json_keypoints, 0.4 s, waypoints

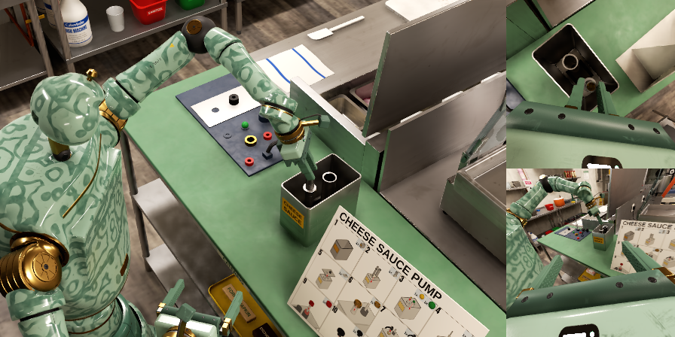R 436 -249 351, 17 97 -19, 98 -16 11, 110. L 593 231 218, 42 -3 -91, -8 -100 0, 24. Base. Camera 641 -960 1450, -11 69 -72, 99 15 -1
{"right": {"points": [415.6, -364.8, 373.8, 372.6, -238.7, 344.0, 500.2, -258.9, 357.7]}, "left": {"points": [543.3, 234.7, 327.0, 591.5, 208.9, 218.0, 595.0, 252.4, 218.0]}, "base": [0.0, 0.0, 0.000]}

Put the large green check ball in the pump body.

{"right": {"points": [415.3, -364.6, 373.9, 372.3, -238.6, 344.1, 500.0, -258.8, 357.9]}, "left": {"points": [533.3, 237.4, 343.5, 581.5, 206.4, 234.5, 585.0, 261.9, 234.5]}, "base": [-0.1, -0.1, 0.000]}
